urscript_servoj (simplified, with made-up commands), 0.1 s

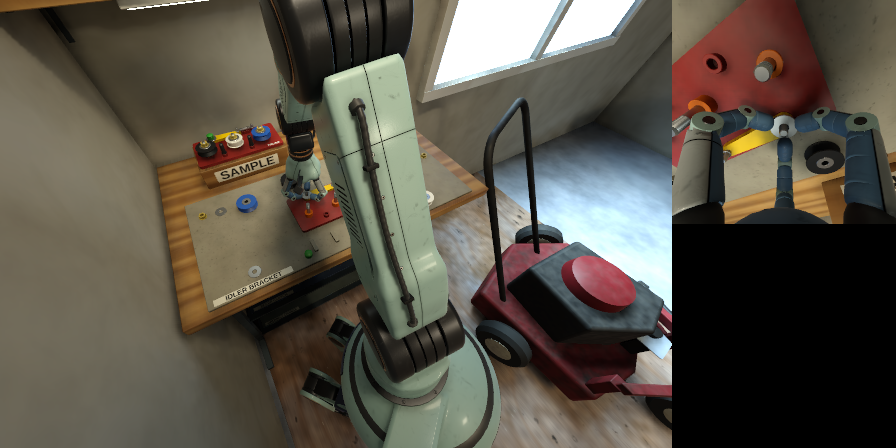R joints 40 15 114 10 43 -41, 312 -278 29, 0 -1 -100, 99 -10 0, 26, tips 0 -21 131, 17 12 131, -17 11 131. Torso joints 193. Base. Camera 10 144 574, 27 -54 -80, -90 -44 0
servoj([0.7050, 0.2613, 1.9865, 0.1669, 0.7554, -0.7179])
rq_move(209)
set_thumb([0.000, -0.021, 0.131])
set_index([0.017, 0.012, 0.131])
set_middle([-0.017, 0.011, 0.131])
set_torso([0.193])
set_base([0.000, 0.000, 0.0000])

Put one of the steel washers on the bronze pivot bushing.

servoj([0.7052, 0.2601, 1.9863, 0.1670, 0.7566, -0.7181])
rq_move(236)
set_thumb([0.000, -0.020, 0.130])
set_index([0.016, 0.011, 0.130])
set_middle([-0.016, 0.010, 0.130])
